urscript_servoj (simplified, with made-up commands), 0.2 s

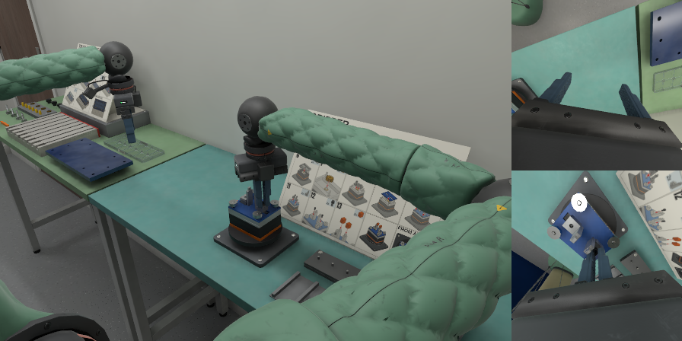R joints 86 29 -84 106 -93 95 31, 723 8 981, 0 0 -100, 72 -70 0, 7. L joints 103 63 -98 98 96 -93 -10, 784 459 1064, 0 0 -100, 71 71 0, 88. Torso joints 641. Camera 6 -389 1487, 77 44 -46, 47 -88 -5
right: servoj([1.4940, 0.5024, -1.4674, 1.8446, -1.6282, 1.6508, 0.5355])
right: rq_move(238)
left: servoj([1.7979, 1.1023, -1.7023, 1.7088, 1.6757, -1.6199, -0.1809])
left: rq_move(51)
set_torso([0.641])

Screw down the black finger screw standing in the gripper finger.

right: servoj([1.4925, 0.5024, -1.4660, 1.8432, -1.6297, 1.6521, 0.6178])
right: rq_move(204)
